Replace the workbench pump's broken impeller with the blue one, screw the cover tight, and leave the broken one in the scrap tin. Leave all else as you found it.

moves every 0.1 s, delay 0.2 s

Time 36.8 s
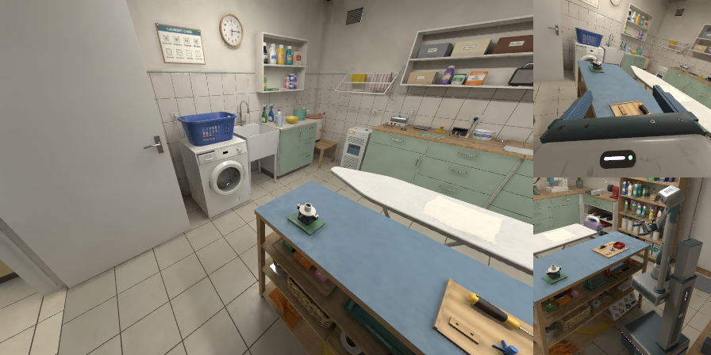C530 R633596248482507598592466519110e580532194 E563530

hold
R500498500
R500492500e500492500
R500483500e500483500
R500477500e499478501
R500475500e497478502
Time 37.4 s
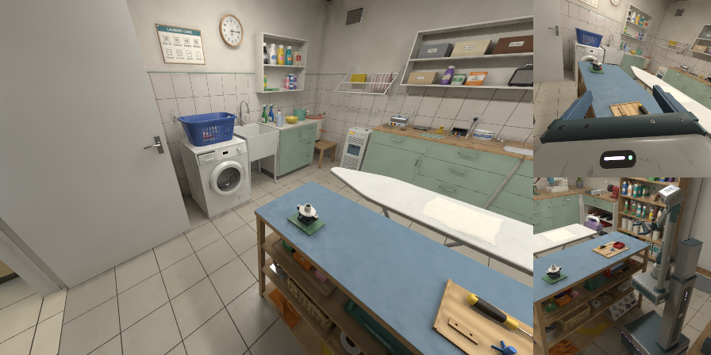C530 R633596248482507598592465519110e579532194 E563530

R500477500e498479501
R500479500e499479500
R500480500e500479500
R500479500e500479500
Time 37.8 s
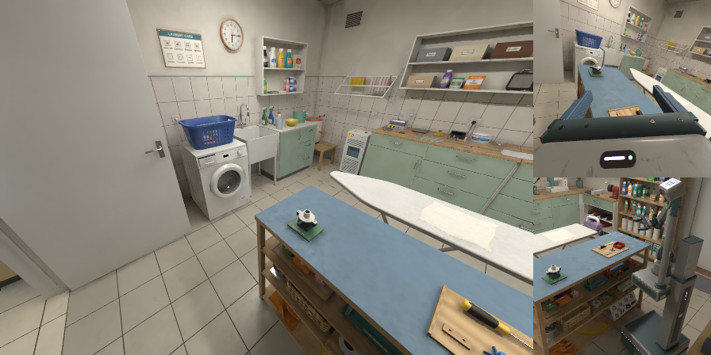C530 R633594248482507598592465519110e578532194 E563530

R500480500e501479499
R500483500e503480498
R500490500e504485498
Re503493499
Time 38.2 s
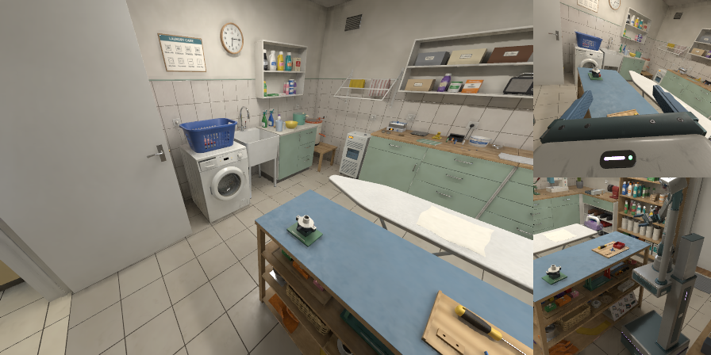C530 R633595248482507598592465519110e579532194 E563530

hold
hold
hold
R500499500
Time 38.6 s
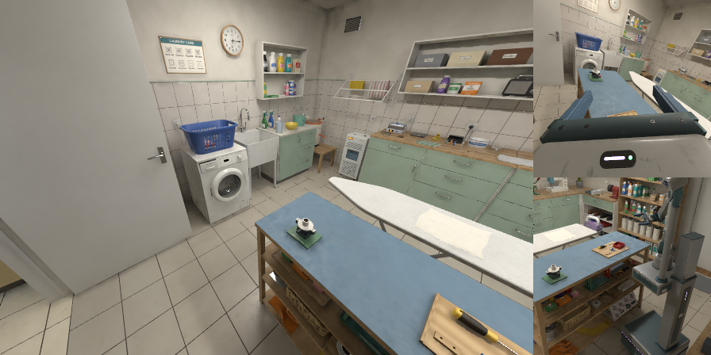C530 R633596248482507598592466519110e580533194 E563530

B500500501
B500500505
B500500511
B500500519
B500500526
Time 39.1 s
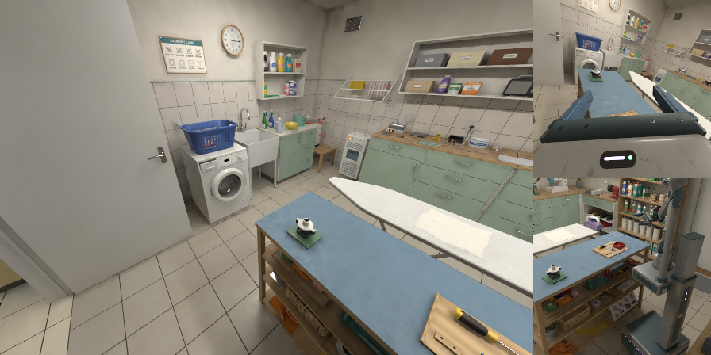C530 R633596248482507598592465519110e580533194 E563530

B500500532
B500500537
R499500501 B500500542
B500500547
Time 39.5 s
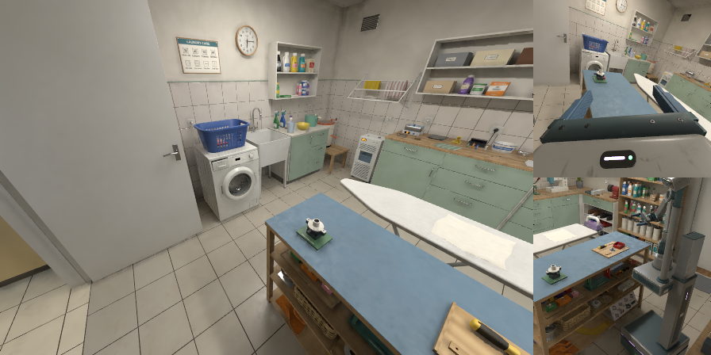C530 R633596248482507598592465519110e580533194 E563530

B500500552
B500500558
B500500563
B500500567
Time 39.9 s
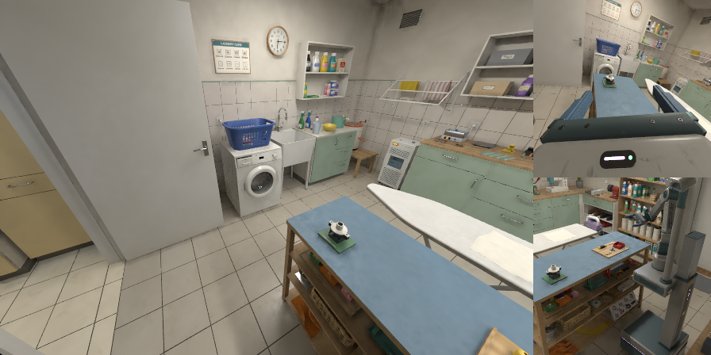C530 R633596248482507598592465519110e580532195 E563530

B500500570
B500500574
B500500578
B500500581
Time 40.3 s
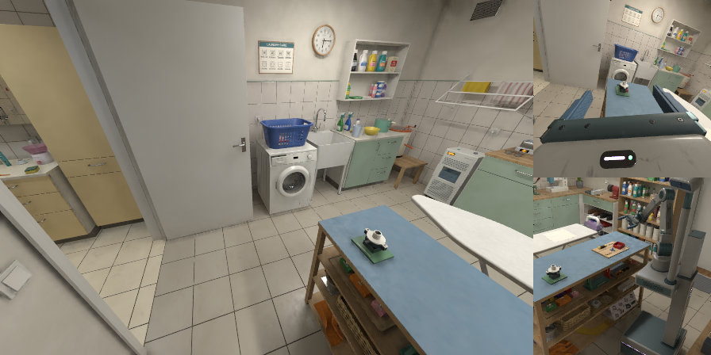C530 R633596248482507598592465519110e580532195 E563530

B500500584
B500500585
R500500501 B500500587
B500500587
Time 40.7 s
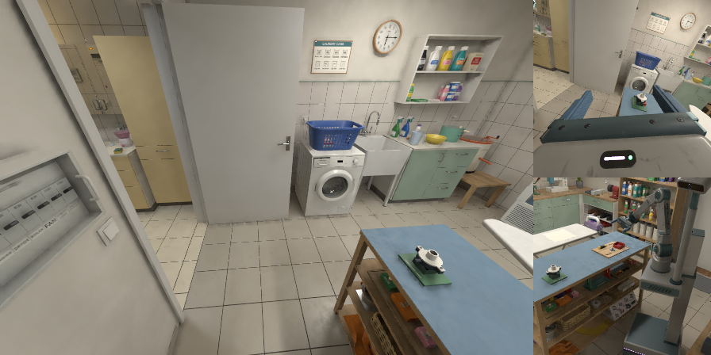C530 R633596248482507598592465519110e580532195 E563530

B500500588
B500500588
B500500588
B500500587
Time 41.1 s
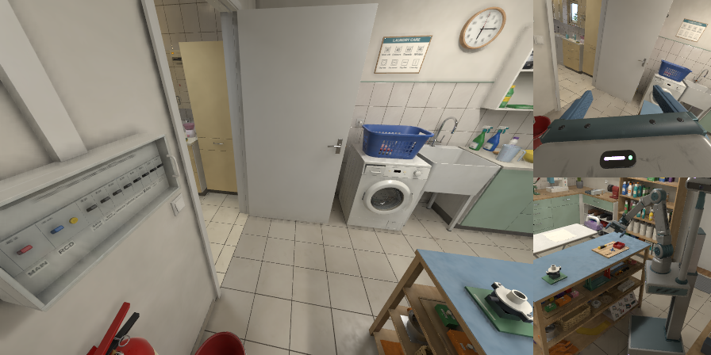C530 R633596249482507598592466519110e580532195 E563530

B500500585
B500500583
B500500581
B500500578
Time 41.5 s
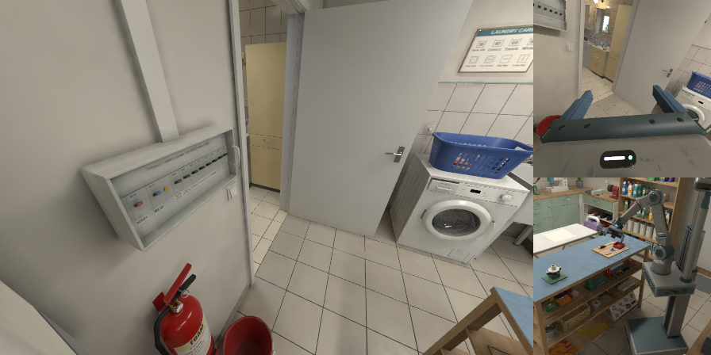C530 R633596249482507598592466519110e580532195 E563530

B500500575
B500500571
R500499499 B500500567
B500500562
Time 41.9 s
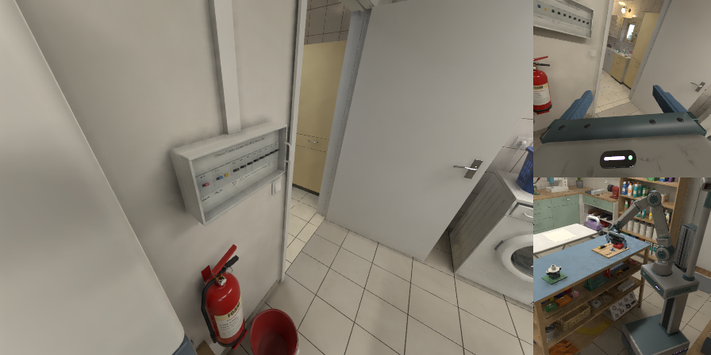C530 R633596249482507598592465519110e580532195 E563530

B500500557
B500500552
B500500547
B500500541
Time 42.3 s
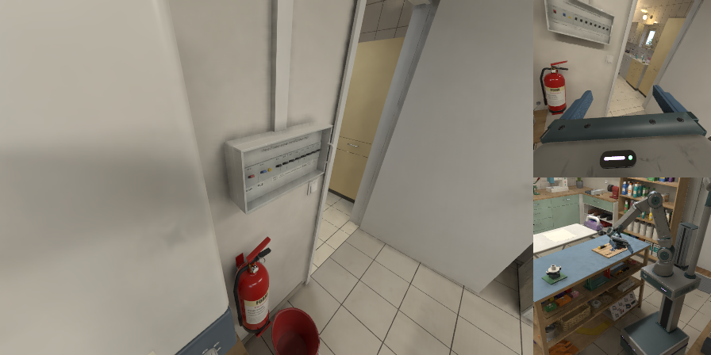C530 R633596248482507598592465519110e580532195 E563530

B500500535
B500500530
R500500499 B500500524
B500500517
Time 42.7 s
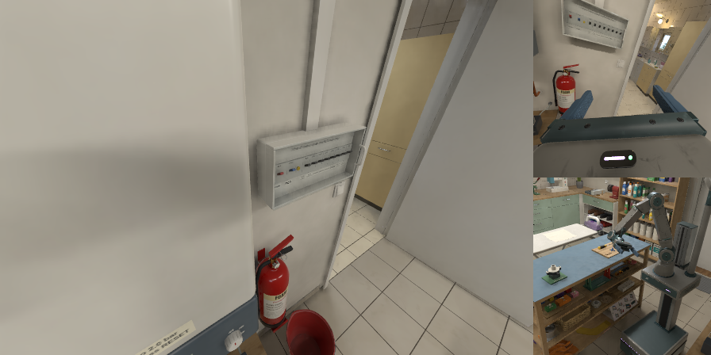C530 R633596248482507598592465519110e579532194 E563530

R501500499 B500500510
B501500505
B507500501
B520500500
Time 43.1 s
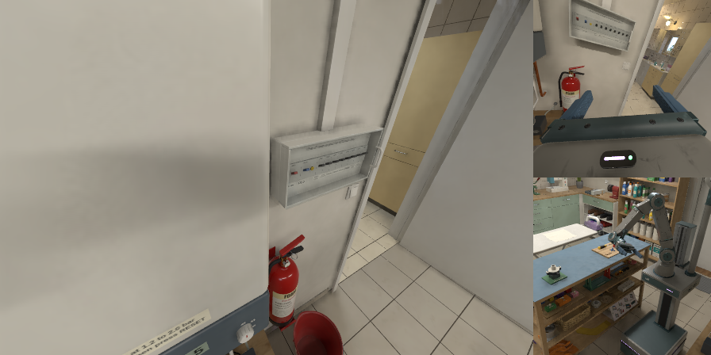C530 R633596248482507598592465519110e580532194 E563530

R501501501 B536500499
B548500499
B556500499
B558500500
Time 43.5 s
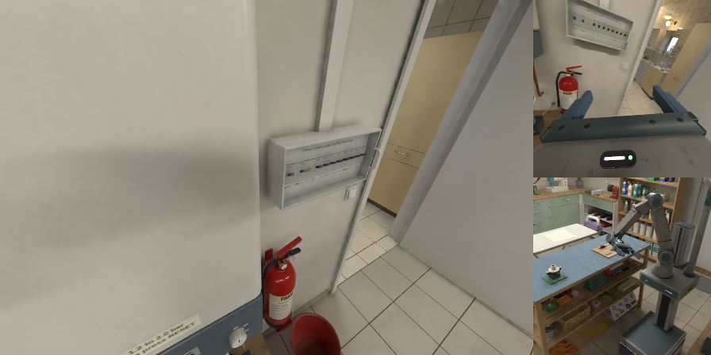C530 R633596248482507598592465519110e582532195 E563530

B555500500
B547500500
B535500500
B520500500
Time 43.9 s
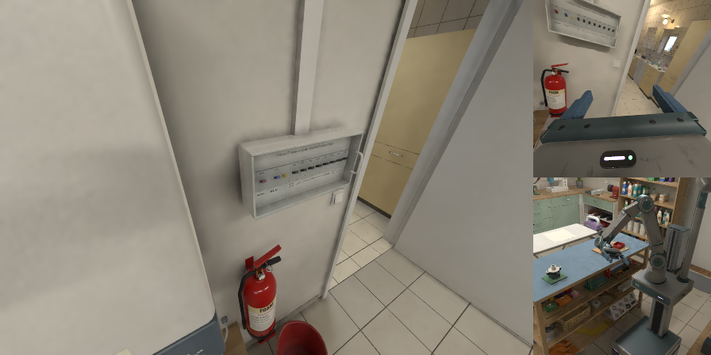C530 R633596248482507598592466519110e581532195 E563530

B507500499
B501500495
B501500488
B502500480
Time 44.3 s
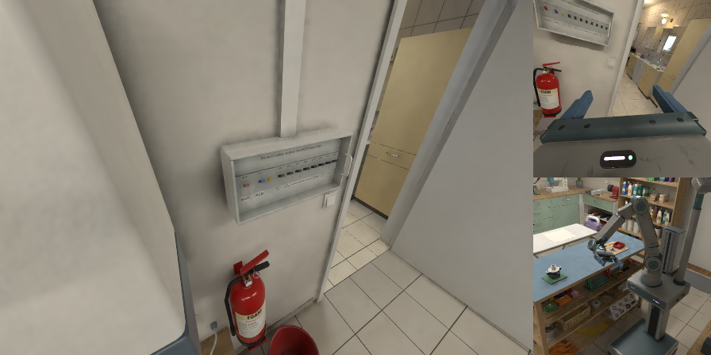C530 R633596248482507598592465519110e580532194 E563530

B504500473
R500500499 B505500467
B506500461
B507500455
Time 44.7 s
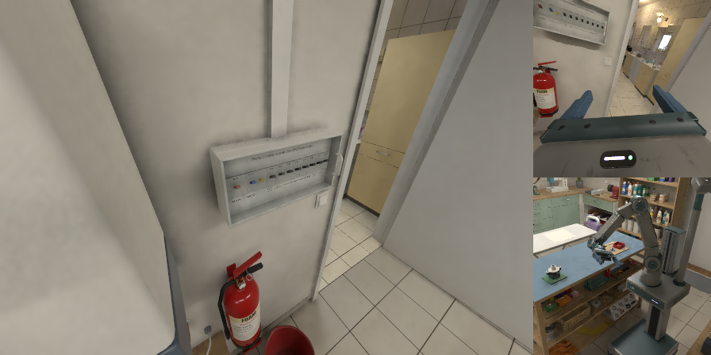C530 R633596248482507598592465519110e580532193 E563530

B508500449
B508499444
R500500499 B509499439
B510499435
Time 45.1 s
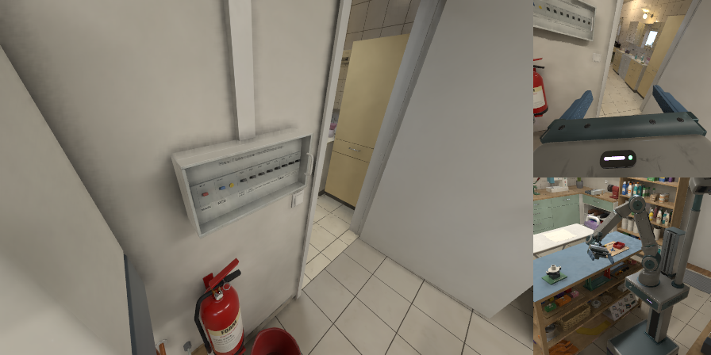C530 R633596248482507598592465519110e580533193 E563530

B511499430
R501500500 B511499426
B512499423
B512499420
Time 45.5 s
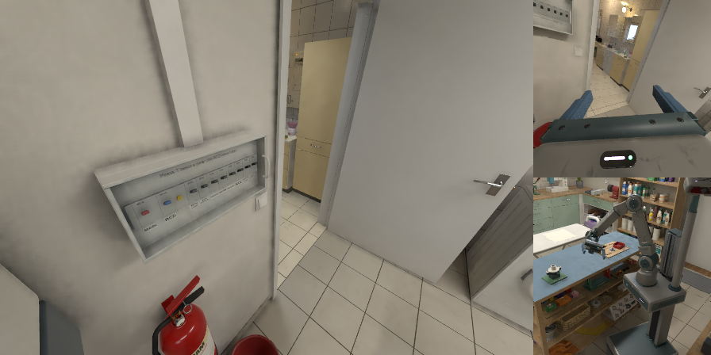C530 R633596248482507598592465519110e580533192 E563530

B513499418
B513499415
B513499414
B513499413
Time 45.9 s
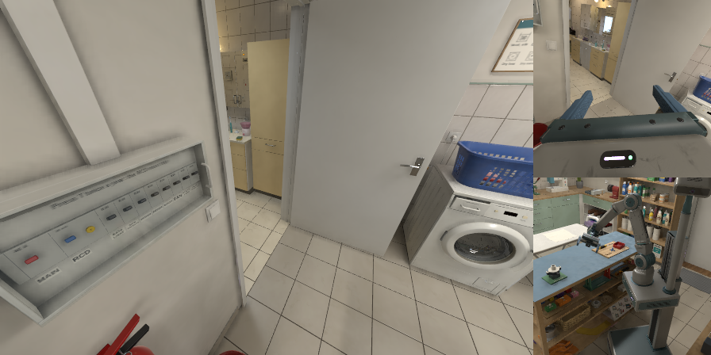C530 R634596248482507598592465519110e580533192 E563530

B513499413
B513499414
B513499414
B513499416
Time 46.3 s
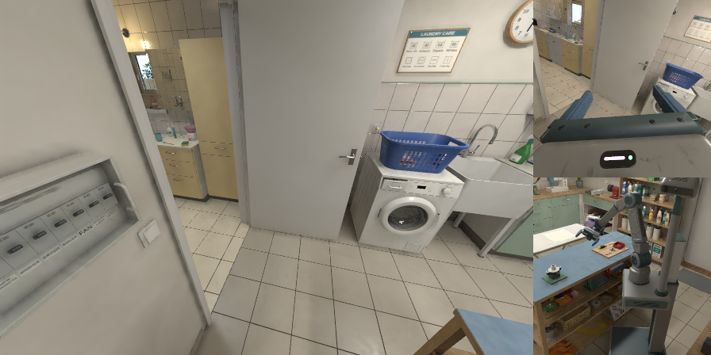C530 R633596248482507598592466519110e580533192 E563530

B512499417
B512499420
B512499423
B511499427
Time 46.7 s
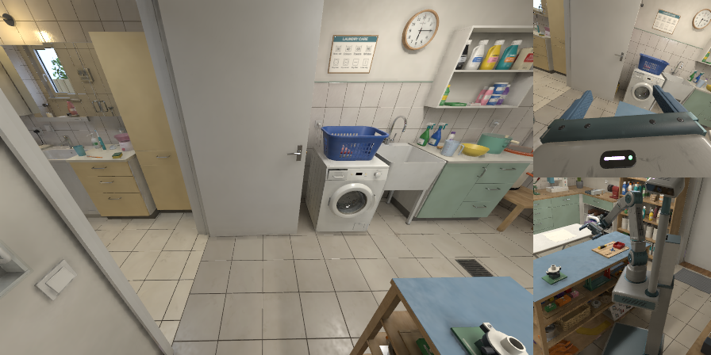C530 R633596248482507598592466519110e580533192 E563530

B510499431
B510499435
B509499440
B508499445
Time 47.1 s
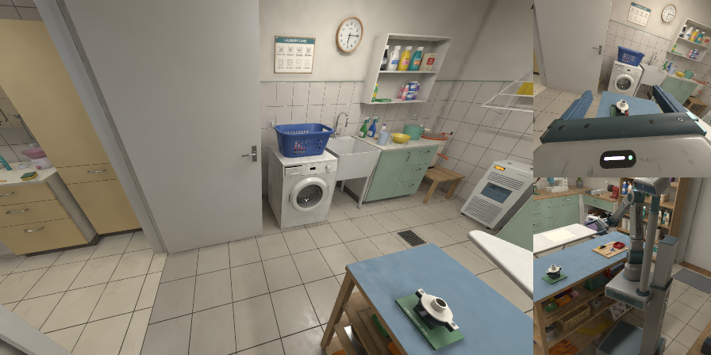C530 R634596248482507598592465519110e580533193 E563530

B508499451
B507499457
R500500501 B506499463
B505499469
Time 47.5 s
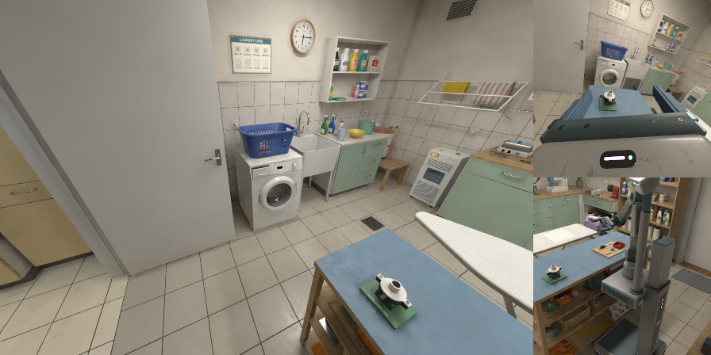C530 R634596248482507598592465519110e580533193 E563530

B504499475
B502499482
B501499488
R499500501
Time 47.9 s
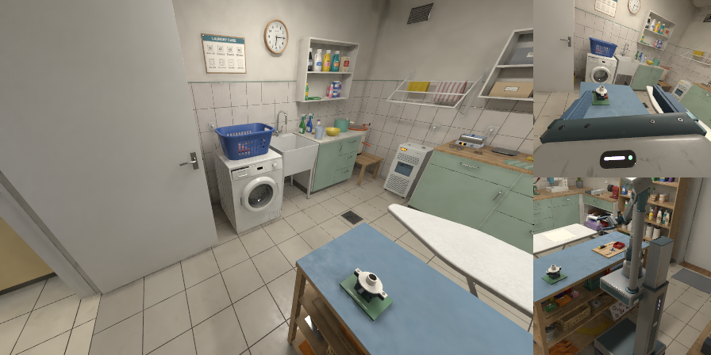C530 R633596248482507598592466519110e580533193 E563530

hold
hold
hold
hold
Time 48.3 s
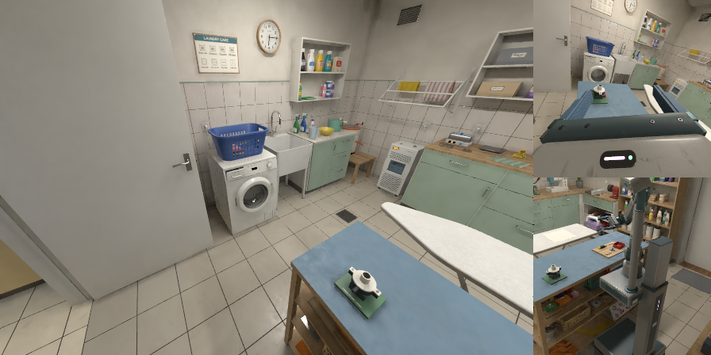C530 R633596248482507598592465519110e580533194 E563530

B500500500 E499500
E487502
E464507
E433512
E401518
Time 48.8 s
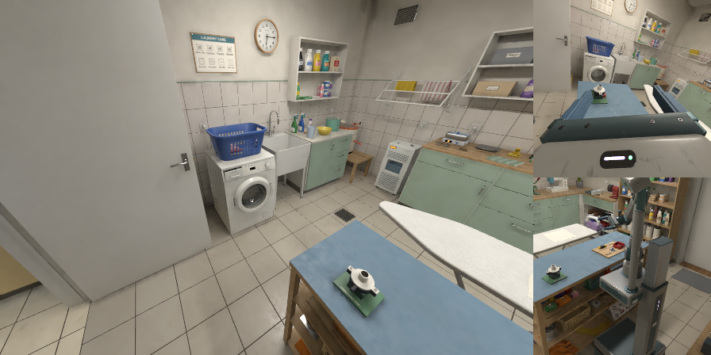C530 R632596255477507597591465524110e581532198 E561530

E373523
E354526
E343528
E343528
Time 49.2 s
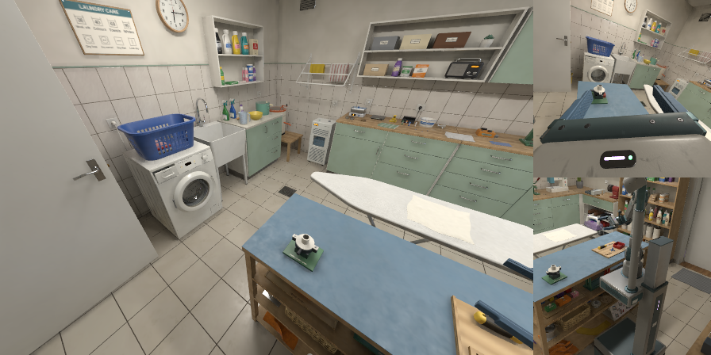C535 R604594313435507576569465563110e585530239 E533535

E353527
E372523
E399518
E432512
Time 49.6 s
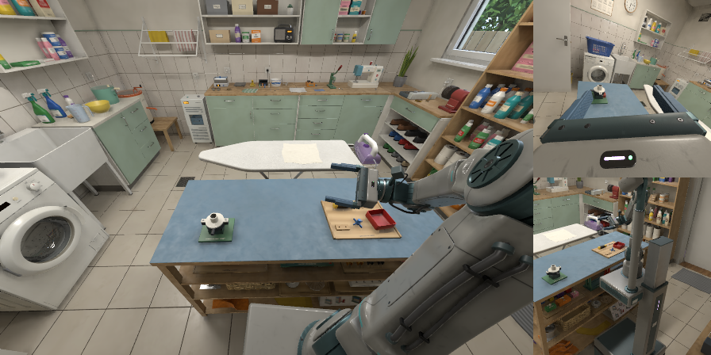C542 R532591358403507522518465592110e561528288 E496542

hold
hold
hold
hold
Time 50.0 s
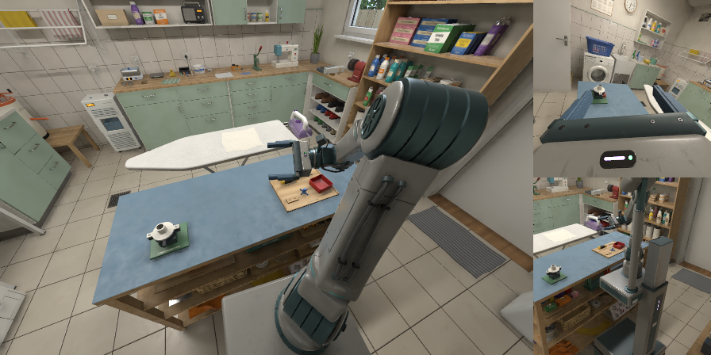C544 R501590362400507499496465594110e546527300 E483544

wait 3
R500502502503500498500
R501506504507499496500
R502511508514499492500
R503516512520499488500
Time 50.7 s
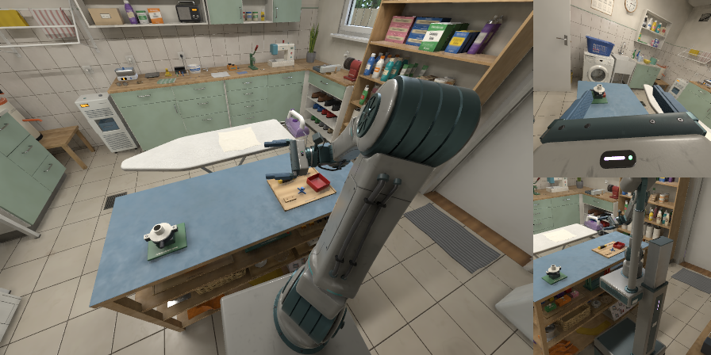C544 R500591363400509498495463593110e545527301 E482544

R503520515525498485500
R503522517528497483500
R504524519530496481500
R505524519530494480500
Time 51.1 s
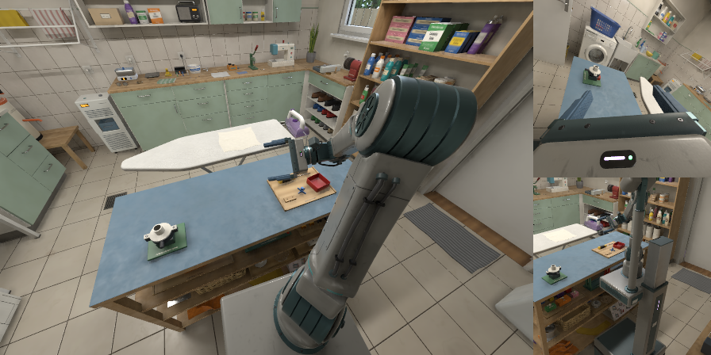C544 R501598368404527501483438576110e544527301 E482544

R506524519529492479500
R506524519527490479500
R505523518526488479500
R505522518525487478500
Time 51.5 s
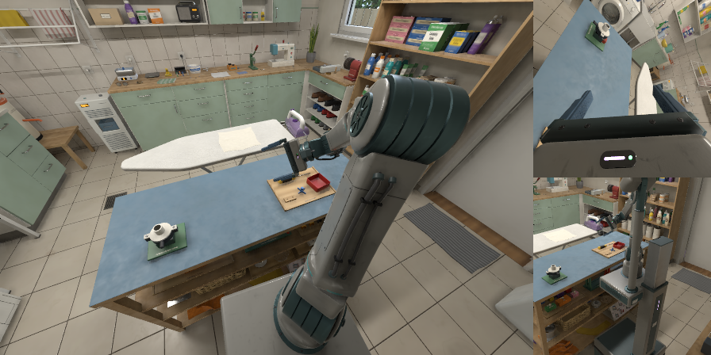C544 R504609376415552509455421541110e542526302 E482544

R506523518523486478500
R506522518522484478500
R507522518520483477500
R507522518519482476460
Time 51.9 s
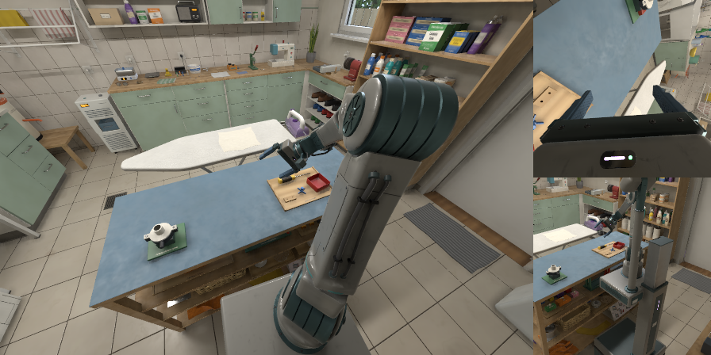C544 R506619384433572515427432501110e540527304 E482544

R506522517517481476460
R507521518515480476460
R508522518513478475476
R508522518511477474500
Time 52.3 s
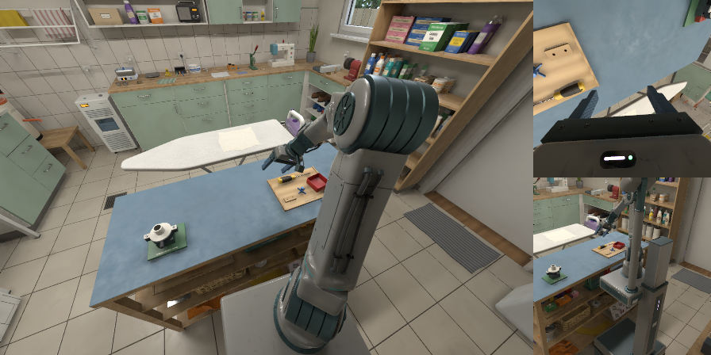C544 R509628392456587521414465463065e538528308 E482544

R507521518509476474500
R507518518508476474500
R508515517505477474500
R508511516503477474500
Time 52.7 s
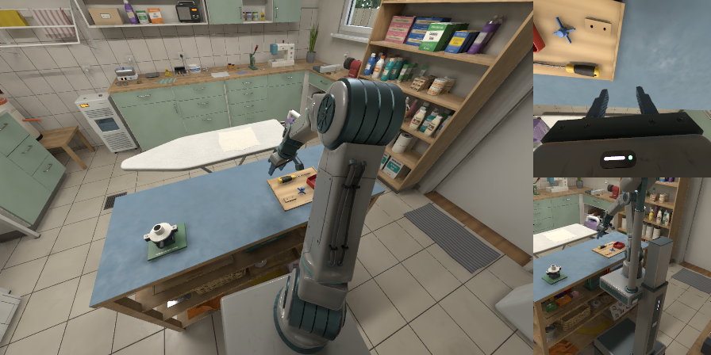C544 R513637400482595524427504431050e532531316 E482544

R508509516500476474500
R508507516498476474500
R508509516497477474500
R508513516495477474500
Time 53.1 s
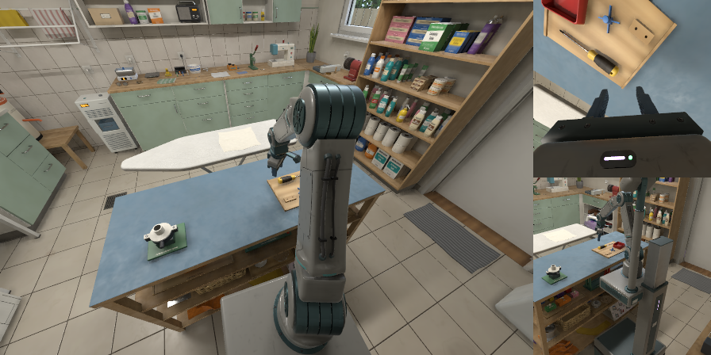C544 R516642407510596525463527411050e523535323 E482544

R509520516492478474500
R509526516490479474500e479527530
R508529516489479474500
R507529515490480476500
